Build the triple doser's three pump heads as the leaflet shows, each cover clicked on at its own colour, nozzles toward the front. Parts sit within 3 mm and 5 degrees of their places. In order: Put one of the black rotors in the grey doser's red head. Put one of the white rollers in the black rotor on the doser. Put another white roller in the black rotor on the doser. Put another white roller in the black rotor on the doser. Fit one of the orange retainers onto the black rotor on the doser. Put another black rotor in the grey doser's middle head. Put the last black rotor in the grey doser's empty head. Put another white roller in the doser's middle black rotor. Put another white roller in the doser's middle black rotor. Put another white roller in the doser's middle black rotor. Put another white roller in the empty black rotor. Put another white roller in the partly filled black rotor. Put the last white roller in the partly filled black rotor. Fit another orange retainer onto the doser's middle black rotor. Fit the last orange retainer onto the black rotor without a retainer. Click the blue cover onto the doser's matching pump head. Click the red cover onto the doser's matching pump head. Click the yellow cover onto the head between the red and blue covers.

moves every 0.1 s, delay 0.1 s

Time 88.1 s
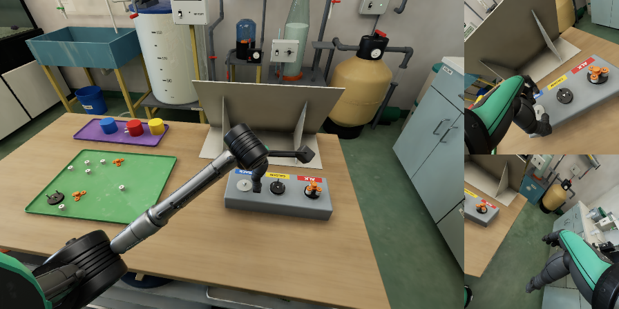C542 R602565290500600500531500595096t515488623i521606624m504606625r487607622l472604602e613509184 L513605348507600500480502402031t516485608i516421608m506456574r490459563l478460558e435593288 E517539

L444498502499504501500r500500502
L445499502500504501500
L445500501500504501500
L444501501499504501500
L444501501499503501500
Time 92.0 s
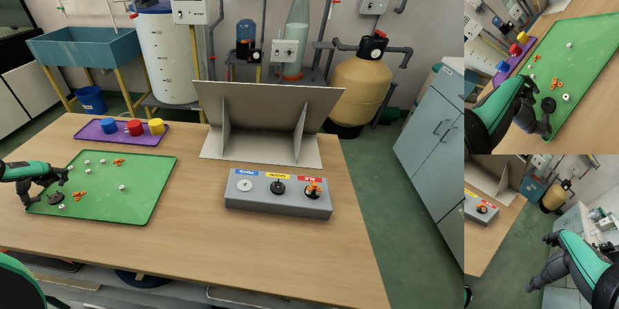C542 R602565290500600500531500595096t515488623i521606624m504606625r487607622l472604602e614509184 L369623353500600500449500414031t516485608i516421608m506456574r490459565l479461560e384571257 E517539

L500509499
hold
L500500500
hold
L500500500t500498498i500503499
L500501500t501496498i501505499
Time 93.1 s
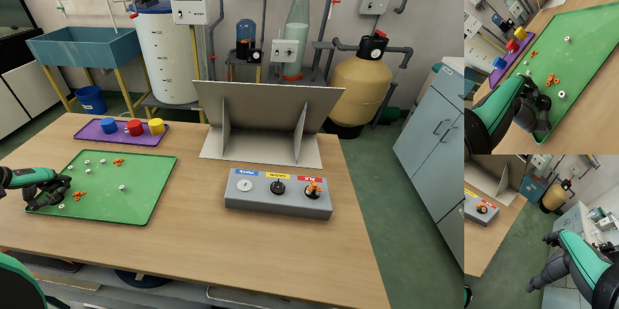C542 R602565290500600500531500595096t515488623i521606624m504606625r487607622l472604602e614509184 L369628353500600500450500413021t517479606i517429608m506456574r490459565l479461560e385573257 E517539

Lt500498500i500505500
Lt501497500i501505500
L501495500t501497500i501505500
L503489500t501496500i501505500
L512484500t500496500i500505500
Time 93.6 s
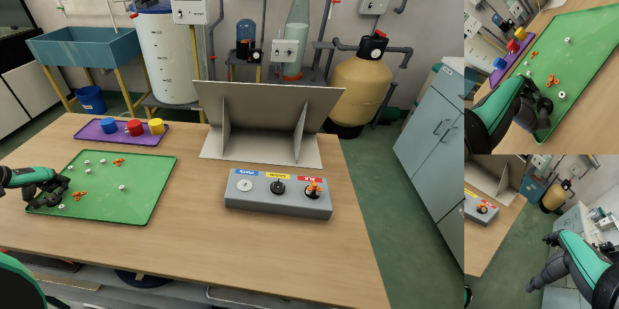C542 R602565290500600500531500595096t515488623i521606624m504606625r487607622l472604602e614508184 L370626353500600500450500413013t517475606i518436608m506456574r490459565l479461560e385573256 E517539

L523482500t500496500i500505500e497497489
L535482500500499500500t500496500i500505500e498499487
L544484500500498499500t500496500i501505500e500502488
L549486500500498499500t500496500i501505500e501503490
L550487501t500496500i500505500
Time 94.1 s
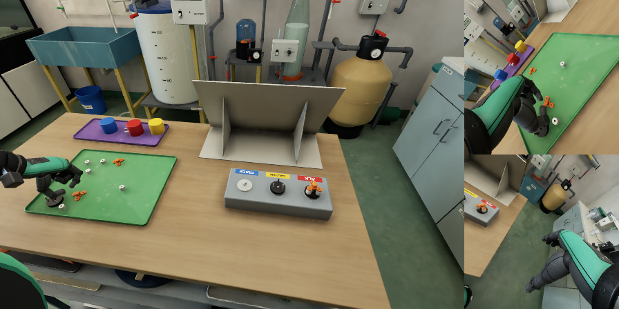C542 R602565290500600500531500595096t515488623i521606624m504606625r487607622l472604602e614508184 L387617353500600500452500412004t517469607i519443608m506457574r490459565l479461560e384572251 E517539

L551488501501499500500t500496500i500505500
L551490500501498500500t500496500
L552490500t500496500
L552490501500499499500t500496499
L552492501500498499500t500496499
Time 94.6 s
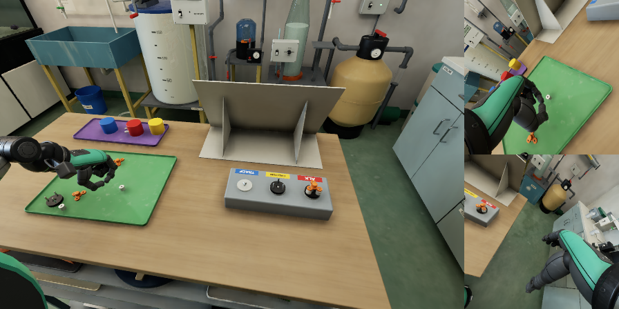C542 R602565290500600500531500595096t515488623i521606624m504606625r487607622l472604602e614508184 L415611352499600500454500411000t517463607i519448608m506457574r490459565l479461560e384573250 E517539

L551492501t500496500
L552492500500499499500t500496500
L552493500500499499500t500500499i500502499
L552494500501498500500t501497498i501505497m500500498r500500499l500500499
L552494501501498500500t501496497i501506496m500500497r500500497l500500497
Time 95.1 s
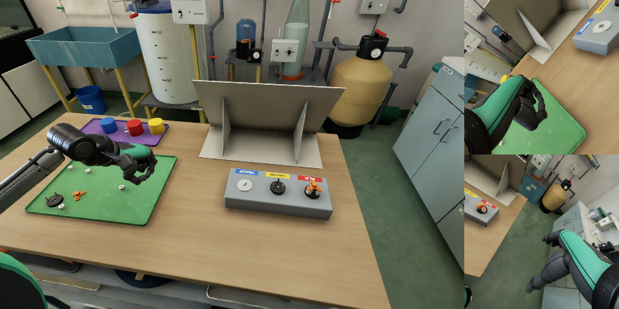C542 R602565290500600500531500595096t515488623i521606624m504606625r487607622l472604602e614508184 L443607352500600500456500410000t517460606i519448609m506457574r490459565l479461559e386573260 E517539

L552494501m500500497l501500497
L552495500500499499500m500500497r500500497
L552496500500498499500m500500497r500500497l501499497
L553497500m500500497
L553498500501499499500m500500497r500500497l500500498
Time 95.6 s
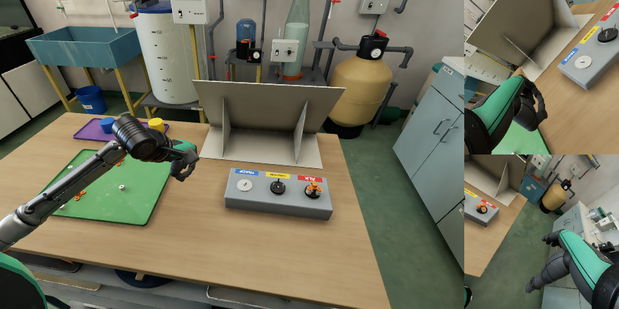C542 R602565290500600500531500595096t515488623i521606624m504606625r487607622l472604602e614508184 L472605352500600500459500409000t517460606i519449608m506456569r490459561l479460555e397579276 E517539

L552499500501499500500m500500497r500500497l500500498
L551501500500498500500m500500497l500500498
L549503500m500500497r500499498l500499498
L542506500m500500497
L533508499m500499498r499499499l500499499
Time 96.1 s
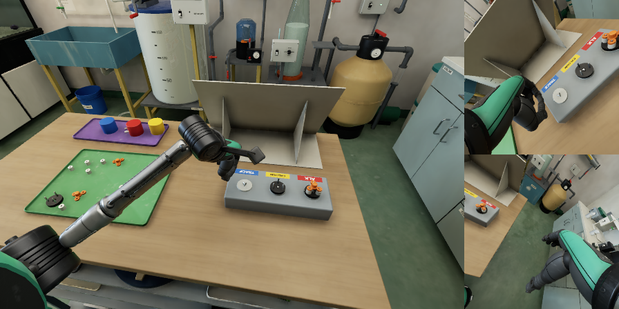C542 R602565290500600500531500595096t515488623i521606624m504606625r487607622l472604602e613508184 L500606352500600500461500408000t517460606i519449608m506456565r491459558l479460552e419588288 E517539

L519509499501499499500r499499499l500499499
L508509500m500499499
L502506500500500500500r500499499l500499499
Lr500499499
L499500500r500499499
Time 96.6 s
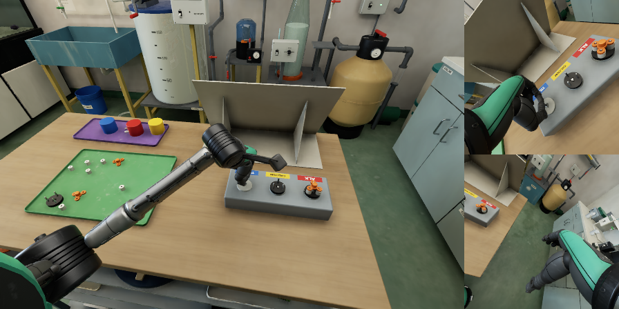C542 R602565290500600500531500595096t515488623i521606624m504606625r487607622l472604602e614508184 L507610351500600500462500408000t517460606i519449608m506455563r490458556l478458551e427590289 E517539

hold
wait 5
L496495499500499500500t500498499i500502498m500500501r500500501l500500501
L491491499500498500500t499508502i499490501m500499503r500501504l501502502
L480490499500494500500t497520503i497481501m500501508r500502508l501503507
L469490499500489500500t497522503i497478501m500501509r500502505l501502507
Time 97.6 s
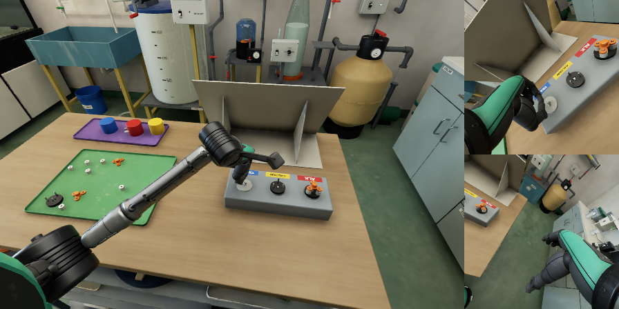C542 R602565290500600500531500595096t515488623i521606624m504606625r487607622l472604602e613508184 L505608351500600500463500407000t517461606i519447608m506455564r490458557l478458552e426589289 E517539

L457492500500484500500t499517500i498481500m500501507l500501506
L450494499500480500500t501509499m500500505r500500502
L447496499500479500500t501504499r500500502
L446498499500479500500r500500502
L445500499500479501500r500500502
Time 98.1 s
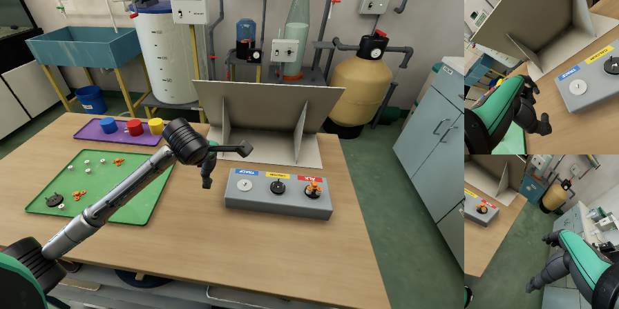C542 R602565290500600500531500595096t515488623i521606624m504606625r487607622l472604602e614508184 L482604351501600500493501400030t516484608i516422609m506456574r490460564l478461559e414588282 E517539

L445501499499479501500r500500502e476492482
L445501499499478500500e478492482
L445502499500478501500e480493481
L445504499500479501500
L445503499500479501500
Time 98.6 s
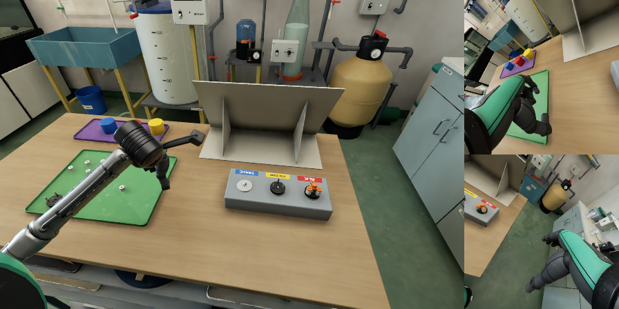C541 R602565290500600500531500595096t515488623i521606624m504606625r487607622l472604602e614509184 L452605351501600500532500405031t516485608i516421609m506456575r490460566l478461559e401585272 E517539

L445504499500478501500
L445505499500478501500
L445506499500478500500
L446506499500479500500
L446507499499479501500e496498492
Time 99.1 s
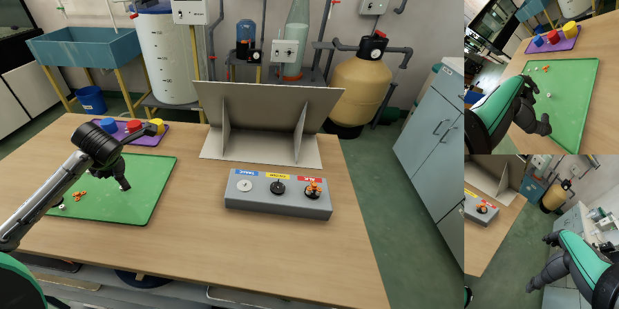C541 R602565290500600500531500595096t515488623i521606624m504606625r487607622l472604602e614509184 L422607351501600501567500426031t516485608i516421609m506456575r490460566l478461559e395584262 E517539

L445508499499478501500e496498495
L445509499500478501500e498499497
L446510498500478501500e499500499
L447511499500479501500e500499502
L449513499500480501500e500499505
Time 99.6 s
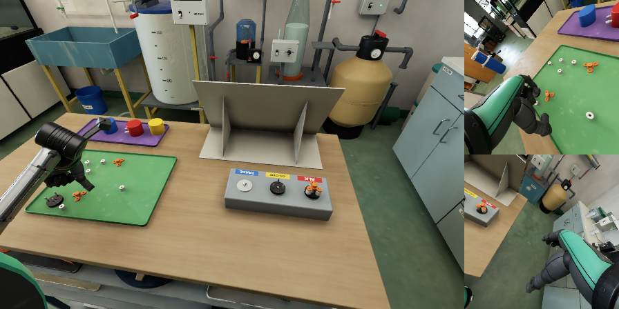C541 R602565290500600500531500595096t515488623i521606624m504606625r487607622l472604602e614509184 L393612351501600500591499458031t516485608i516421609m506456575r490460566l478461559e394584259 E517539

L456514499500482501500
L465514499500486501500
L477513500500492501500
L488511500
L495506499500499500500
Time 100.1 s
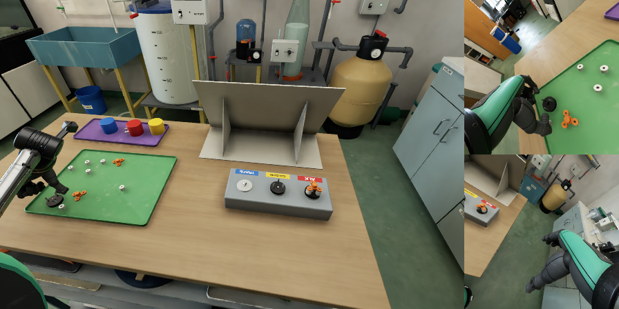C542 R602565290500600500531500595096t515488623i521606624m504606625r487607622l472604602e614508184 L372619351500600500599500485031t516485608i516421609m506456575r490460566l478461559e395583262 E517539

L499502499
hold
hold
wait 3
L500500501
hold
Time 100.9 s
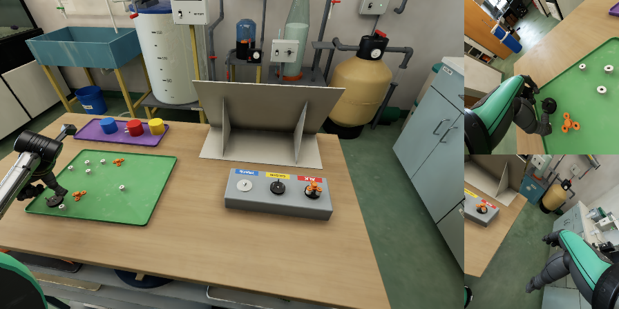C542 R602565290500600500531500595096t515488623i521606624m504606625r487607622l472604602e614509184 L370621351500600500599500486031t516485608i516421609m506456575r490460566l478461559e395584262 E517539

hold
hold
L500504499
L500510498
L500513499
L500514500
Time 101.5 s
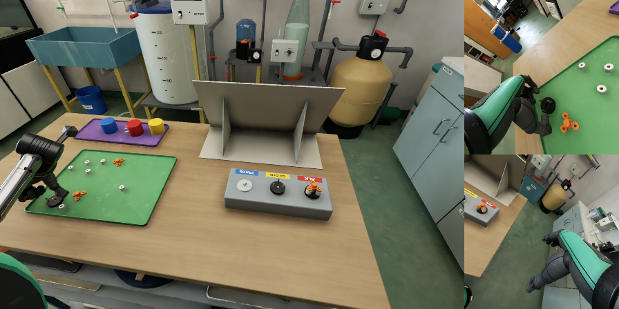C542 R602565290500600500531500595096t515488623i521606624m504606625r487607622l472604602e614509184 L370623351500600500599500486031t516485608i516421609m506456575r490460566l478461559e395584262 E517539

L500515500
L500514500
L500509500
L500505500
L501503499
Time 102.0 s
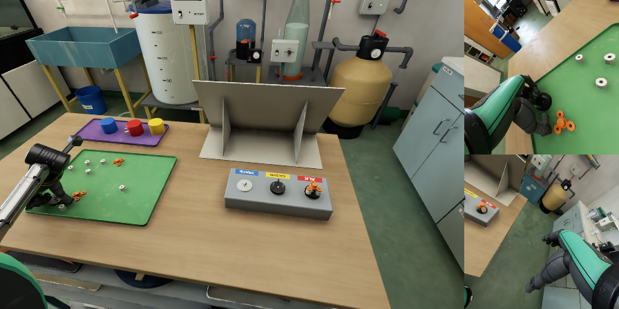C542 R602565290500600500531500595096t515488623i521606624m504606625r487607622l472604602e614509184 L370630351500600500599500486031t516485608i516421608m506456575r490460566l478461559e397586261 E517539

hold
hold
L500498500i499500500
L500494500500499500500
L500494503500494501500t500501500
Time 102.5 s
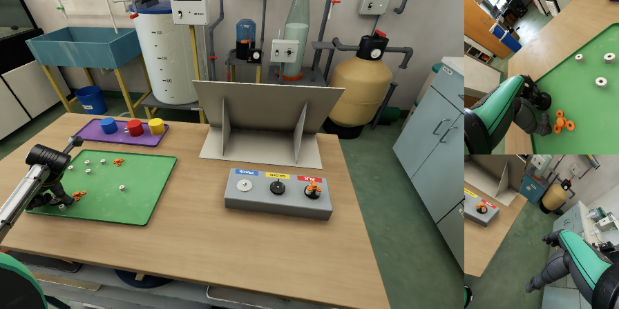C541 R602565290500600500531500595096t515488623i521606624m504606625r487607622l472604602e614509184 L371630351500600500599500486031t516485608i516421608m506456575r490460566l478461559e397586261 E517539

L501497505500490501500
L501499504500493500500
hold
hold
hold
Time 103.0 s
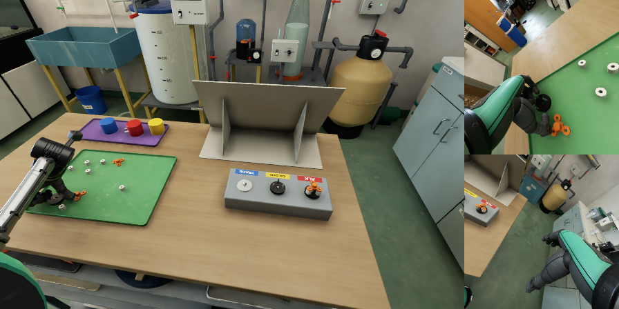C542 R602565290500600500531500595096t515488623i521606624m504606625r487607622l472604602e613509184 L371628352500600500600500496032t516485608i516421608m506456575r490460566l478461559e398586265 E517539

hold
L500501500t500497499i500503499
L500502501t501495499i501505499
hold
Lt501495499i501505500
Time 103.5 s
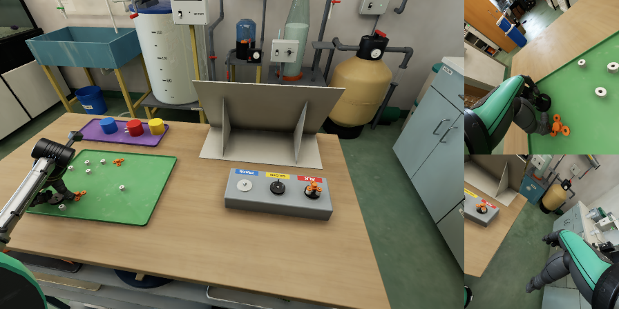C542 R602565290500600500531500595096t515488623i521606624m504606625r487607622l472604602e614508184 L371629353500600500600500496027t516482607i516425607m506456575r490460566l478461559e399586265 E517539

Li500505500
L500500500t500497500i500505500
Lt500501500i499500500
L500500500t499500499i500502499m500500499r500500499
L500495500t500497499i501504498m500500497r500500497l501500497e496497499
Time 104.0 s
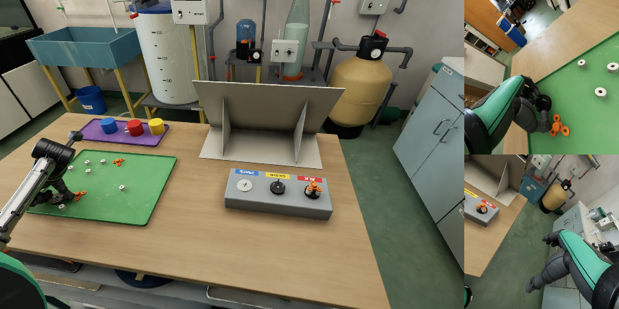C541 R602565290500600500531500595096t515488623i521606624m504606625r487607622l472604602e614509184 L371629353500600500600500496022t517480607i517429608m506456575r490460566l478461559e399586266 E517539

L502490500500501500500t500498500
L511485500500504500500t501495499i501505499m500500497r500500497
L523482500500509500500m500500497r500500497l501500497
L535481500500515500500i500506499m500500497
L544483501500519500500i501506498m500500497r500500497
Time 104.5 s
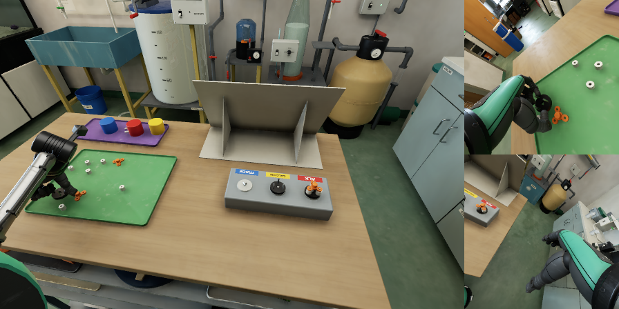C542 R602565290500600500531500595096t515488623i521606624m504606625r487607622l472604602e614508184 L378622353500600500599500486022t517479607i517429608m506456570r490460562l479461555e397585264 E517539

L548486500500521499500m500500497r500500497l500500498e497499492
L550487500499522499500
L551488501499522500500m500500497r500499497l500499498
L551490501500522499500
L551490501500523499500t499496499m500500497l500499499
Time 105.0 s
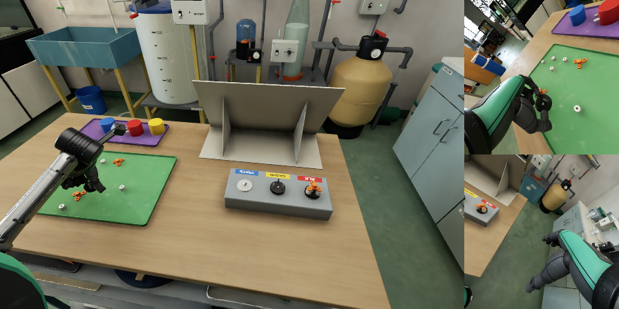C542 R602565290500600500531500595096t515488623i521606624m504606625r487607622l472604602e614509184 L404614352499600500586501448022t517479607i517429608m506456566r490459558l479460552e396585261 E517539

L551491500500523499500e499498505
L552492500500522499500m500499498r499499499l500499499e500497508
L552492501500522499500
L552492501500522499500
L552493501499523499500r500498499l500499500
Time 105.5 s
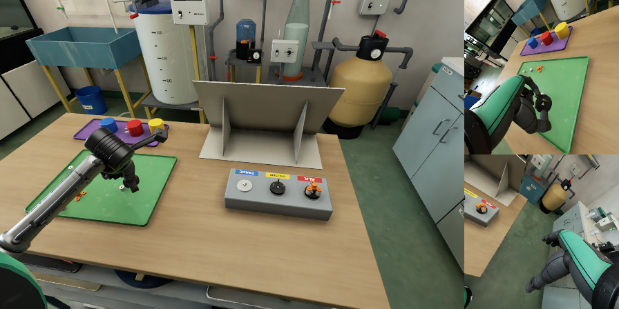C541 R602565290500600500531500595096t515488623i521606624m504606625r487607622l472604602e614509184 L433610352499600500557501418022t516479607i517429608m506455563r490458556l478459551e397585264 E517539

L552494501500523499500
L552494501500522499500
L552495501500522499500
L552495501500522499500
L552496501500522499500
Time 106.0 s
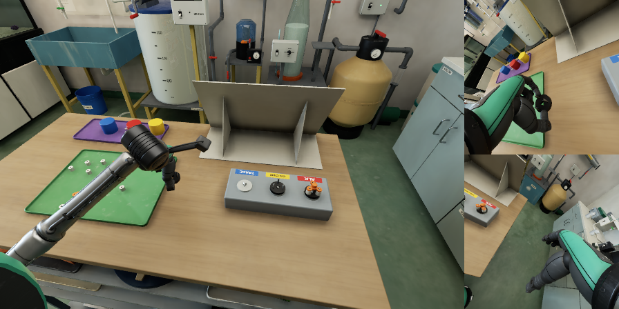C541 R602565290500600500531500595096t515488623i521606624m504606625r487607622l472604602e614509184 L461607351499600500518500402022t516479607i517429608m506455563r490457556l478458551e403587273 E517539

L552497501500523499500
L552498501500523499500
L552499501500522499500
L552501501500522499500
L550503501500521499500
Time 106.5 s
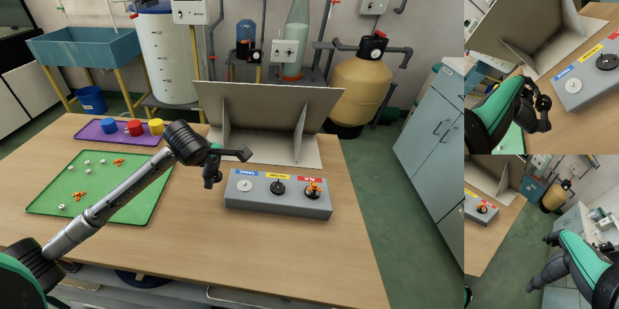C541 R602565290500600500531500595096t515488623i521606624m504606625r487607622l472604602e614509184 L489606351499600500476500403022t516479607i517429608m506455563r490457556l478458551e415589283 E517539

L542506501500517499500
L533508501500512499500e516500510
L520509501500506499500
L508509500500502500500
L502506500500501500500
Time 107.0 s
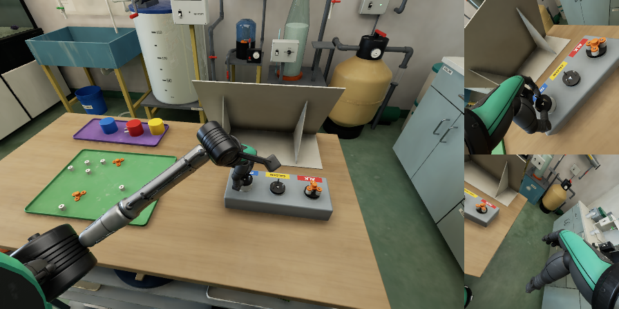C542 R602565290500600500531500595096t515488623i521606624m504606625r487607622l472604602e613508184 L507609351500600500454500411022t516479607i517429608m506455563r490457556l478458551e425589289 E517539

hold
hold
hold
L498501502500496497500
L497502503500492495500
L497506502
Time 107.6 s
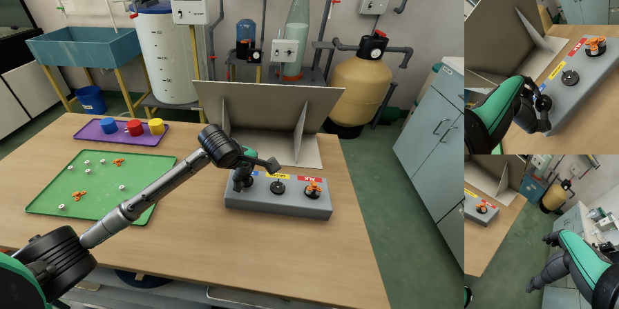C542 R602565290500600500531500595096t515488623i521606624m504606625r487607622l472604602e613508184 L507611351501600500456500410022t516479607i517429608m506455563r490457556l478458551e425590288 E517539

L499509500500498499500t501496498
L500509500
L500507500
L500504500
hold
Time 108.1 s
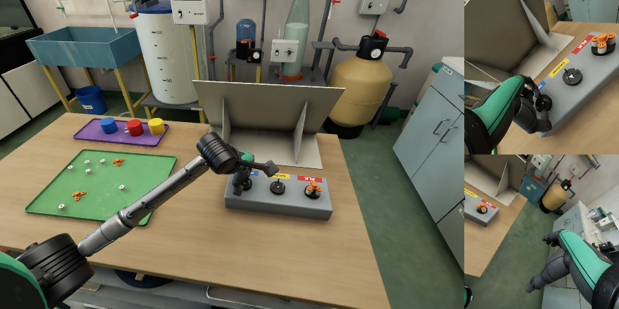C542 R602565290500600500531500595096t515488623i521606624m504606625r487607622l472604602e614508184 L506615352504600500460501408022t517479607i517429608m506455563r490457556l478458551e425591286 E517539

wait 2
Lt500497499i500504499
L500500500t500499500i500502500
L500499500t500501500i500499500
Lt500502500i500498500
L500498500t500503500i500497500
L500496500t499505501i499494500m500501504r500501502l500501501
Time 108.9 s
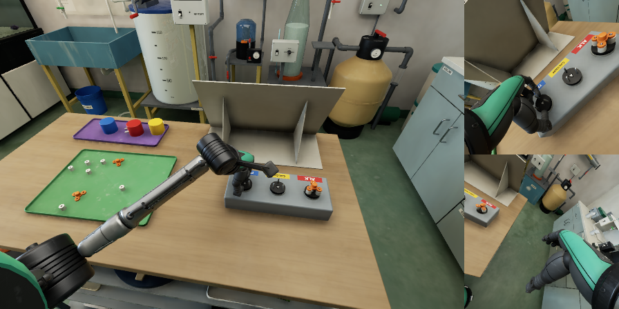C542 R602565290500600500531500595096t515488623i521606624m504606625r487607622l472604602e614508184 L507615352504600500460501408023t517480607i517428608m506455563r490457556l478458551e425591286 E517539

L500491500i499494500m500502507r500502506l501502505
L500485500m500502507r500502504l500501503
L500477500m500500506r500503504l501502505
L500472500m500500505r500502504l500501504
L500475500
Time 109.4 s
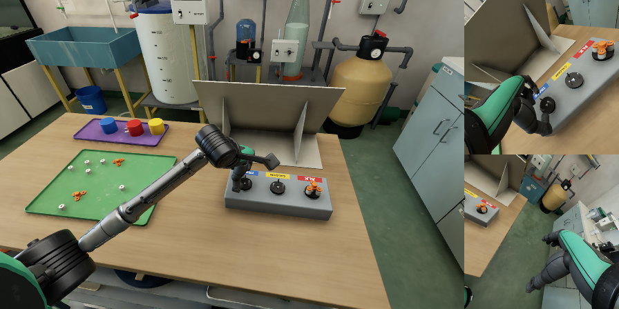C542 R602565290500600500531500595096t515488623i521606624m504606625r487607622l472604602e614508184 L507608352504600500460502408031t516485608i516421608m506457570r490459561l478460555e426590288 E517539

L500482500m500500502
L500490500r500500502l501500501
Ll501500501
Lr500499501
Lr500499501
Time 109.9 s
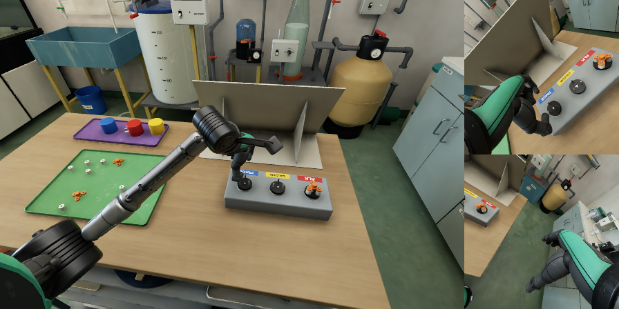C542 R602565290500600500531500595096t515488623i521606624m504606625r487607622l472604602e614508184 L507600352504600500460502408031t516485608i516421608m506457574r490461565l479461559e427588291 E517539

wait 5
Lt500501501i500499502
Lt501505508i499494510
Lt501513514i498484515
Lt497521514i499479513
Lt499522508i501484507
Lt499514502
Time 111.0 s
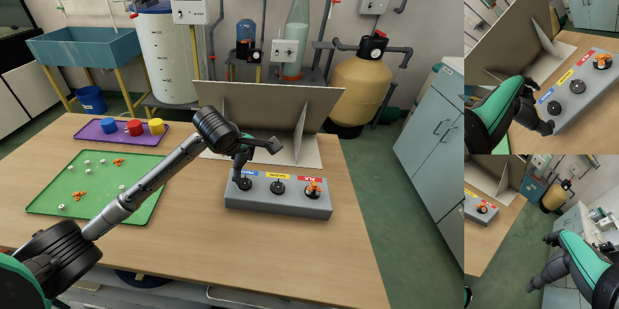C542 R602565290500600500531500595096t515488623i521606624m504606625r487607622l472604602e614509184 L507600352504600500460501408058t516502623i514401624m506457574r490460566l479461559e427588291 E517539

Lt500505500i501496500
Lt500502499
hold
hold
L497496500t499493502i499503501
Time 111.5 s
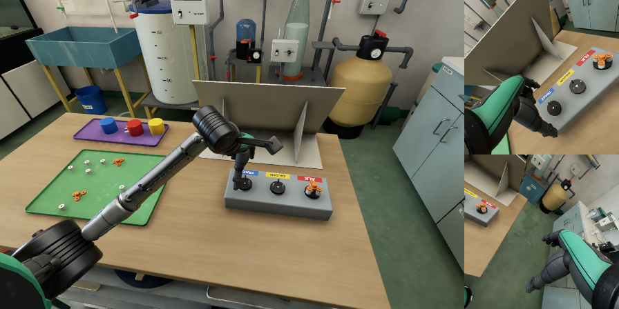C542 R602565290500600500531500595096t515488623i521606624m504606625r487607622l472604602e614509184 L507600352504600500460501408070t516511623i515396624m506457574r490460566l479461559e427588291 E517539

L492492500500501500500t499487502i499508501
L481491501500504500500t500483501i500512501
L470493502500506500500t500488500i500511500
L459497504500509500500t500491500i500510500
L452502504500511500500t500490500i500510500
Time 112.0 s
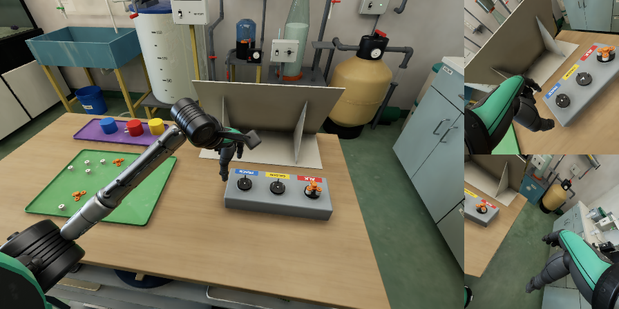C542 R602565290500600500531500595096t515488623i521606624m504606625r487607622l472604602e613508184 L496597353504600500454502411046t515494624i515410626m506457574r490460566l479461559e420587290 E517539

L449505504500512501500t500486500i500511500
L448506504500512501500i500510500
L448508504500512500500t500491500i500511500
L449510504500513500500t500492500i500511500
L449511504500513500500t500498499i500505499r500500499
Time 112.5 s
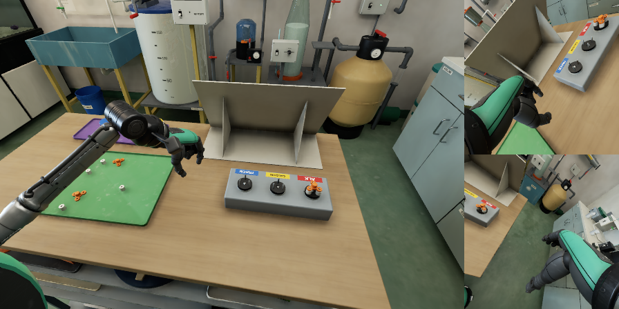C542 R602565290500600500531500595096t515488623i521606624m504606625r487607622l472604602e614509184 L469600355504600500435502424023t515479625i515426626m506457574r490460566l479461559e398579279 E517539

L449512504500512500500t500501500i500503500r499500500
L449514504500512501500t500498500i500502500r500500501
L449515504501512501500t500496500i500505500r500499500
L450516504501512500500t500499500i500502500r501500500
L451517503500513500500t500498499i500503499
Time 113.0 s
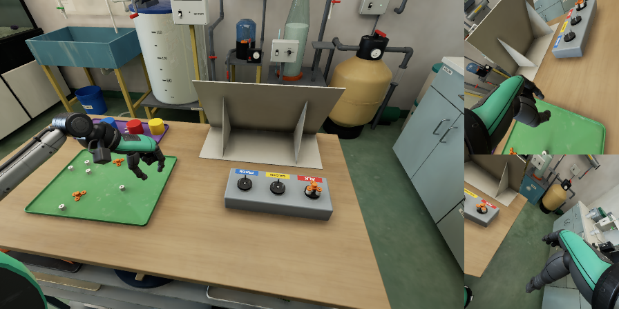C542 R602565290500600500531500595096t515488623i521606624m504606625r487607622l472604602e614508184 L441607358504600501420504441015t515475624i515433625m506457574r490460566l479461559e388572269 E517539

L452519503500513501500t500499500i500499500
L455521504500512501500t500499500r499500500
L464522503500509501500
L474522501500506501500
L487519500
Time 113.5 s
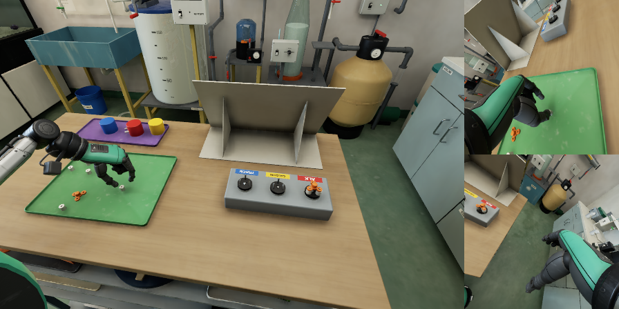C542 R602565290500600500531500595096t515488623i521606624m504606625r487607622l472604602e614508184 L418619360504600501409504458015t515474624i515432625m506457574r490460566l479461559e387571269 E517539

L496513500500501501500
L500506500
L500502500500500500500
hold
hold
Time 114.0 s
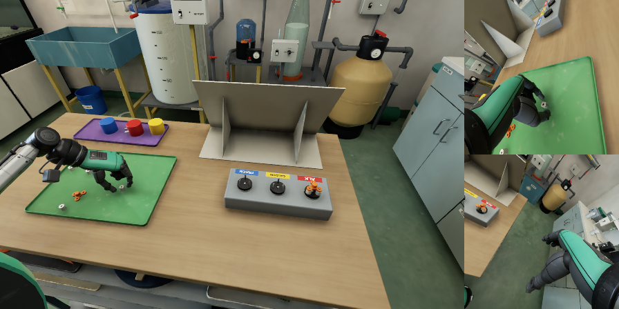C542 R602565290500600500531500595096t515488623i521606624m504606625r487607622l472604602e614508184 L415624360503600501409504460015t515474624i515432625m506457574r490460566l479461559e389573270 E517539

L501501501t500498500i500503500
L501502502t500496500i500505500
Lt500496500i500505500
Lt500496500i500505500
Lt500496500i501505500
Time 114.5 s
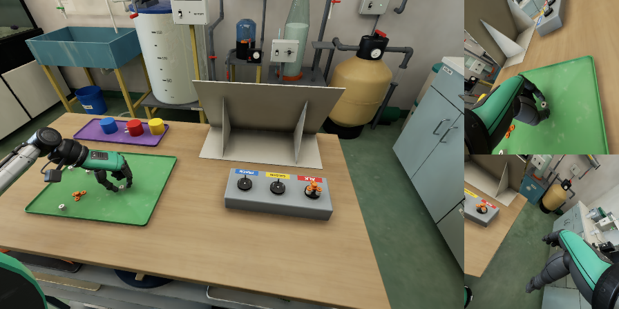C542 R602565290500600500531500595096t515488623i521606624m504606625r487607622l472604602e614508184 L416624361503600501409504460009t515471624i515437626m506457574r490460566l479461559e389573271 E517539

Lt500496500i501505500
Lt500496500i501506500
L500499500t500496500i500504500
L500495500t500497499i500504498
L502489500t500495498i500506497m500500497r500500497l500500498
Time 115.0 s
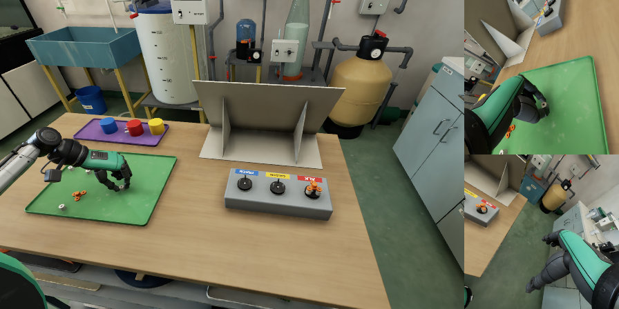C542 R602565290500600500531500595096t515488623i521606624m504606625r487607622l472604602e614509184 L416624361503600501409504460003t515468625i516442626m506457574r490460566l479461559e389573271 E517539

L511483499
L522480498500501500500t500492498i501507498m500500497l501500497
L534480497i501506499m500500497r500500497
L543481497500501500500m500500497l501500498
L548482497500502500500
